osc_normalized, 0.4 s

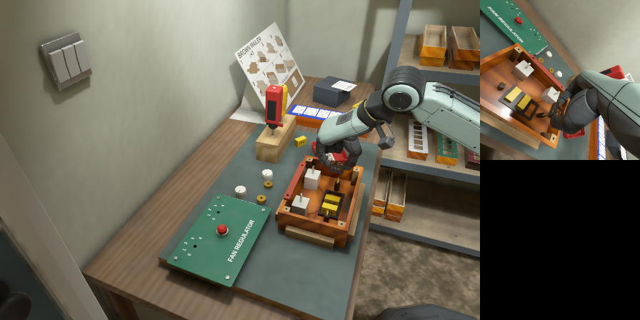R 306 359 122, 16 -17 -97, 53 85 -7, 17, tips 19 30 149, 20 80 150, 9 52 79, -14 50 71. Base. Camera -341 648 649, 80 -5 -60, -10 -99 -6

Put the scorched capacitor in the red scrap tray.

[0.560, -0.163, 0.010, 0.000, 0.000, 0.000, 0.97, 0.000, 0.000, 0.000, 0.000, 0.000, 0.000, 0.000, 0.007, -0.006, 0.000, 0.005, -0.010, 0.000, 0.000, 0.000]
